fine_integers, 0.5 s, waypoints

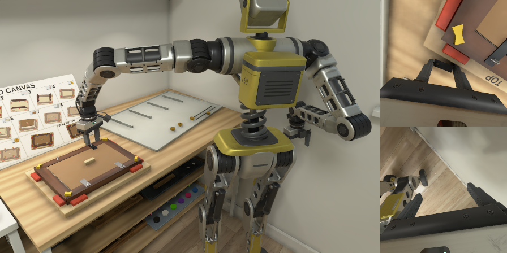R 112 -308 -16, -1 -20 -98, 11 -97 20, 110. L 251 634 12, 0 0 -100, -83 56 0, 49. Base. Camera -826 439 637, 86 -20 -46, -21 -98 4
11240,-30781,-1560,29365,1564,-374,11000,25137,63361,1207,-14650,27787,-9,4909,0,0,0

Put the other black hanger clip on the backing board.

11246,-30766,-1548,29362,1564,-376,11000,25152,63336,2600,-14655,27786,9,3498,-1,3,5
